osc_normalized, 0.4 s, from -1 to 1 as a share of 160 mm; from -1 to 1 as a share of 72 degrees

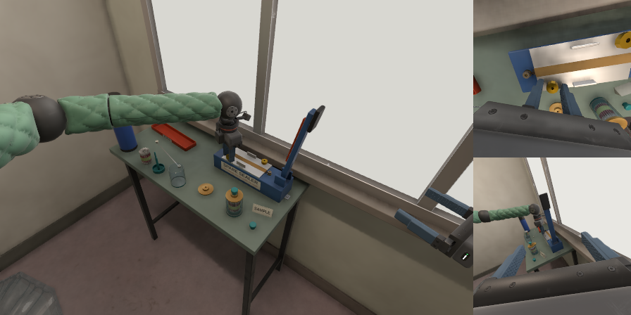R 655 -392 992, 59 80 -7, 80 -59 -5, 110. L 872 122 795, 0 0 -100, -64 -77 0, 33. Camera 198 -157 1408, 71 26 -65, 36 -93 1

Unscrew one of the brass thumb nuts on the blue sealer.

[0.000, -0.001, 0.000, 0.000, 0.000, 0.000, -1.00, -0.001, 0.000, -0.004, 0.001, 0.001, 0.120, 0.99]
